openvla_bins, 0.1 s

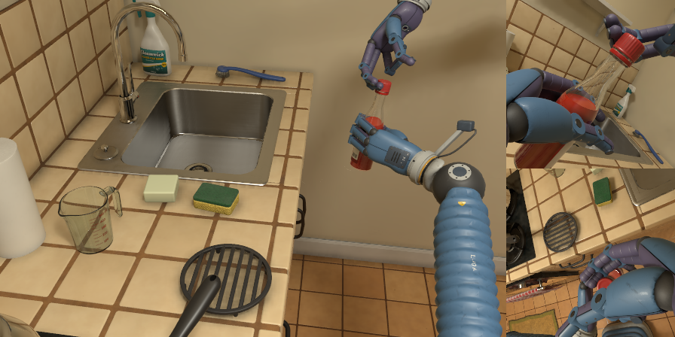R 258 -182 910, -7 84 -54, -59 40 70, 62, tips 15 4 143, 24 80 142, 8 81 143, -9 31 71. L 255 -92 1031, -5 -42 90, 97 21 15, 14, tips 12 -30 146, 24 -64 141, 5 -53 142, -11 -58 138. Camera 747, 0 -82 -58

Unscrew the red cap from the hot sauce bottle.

129 128 131 131 143 128 143 128 128 128 128 128 128 128 128 128 128 128 128 127 129 131 126 122 127 0 128 128 128 128 128 128 128 128 128 128 128 128
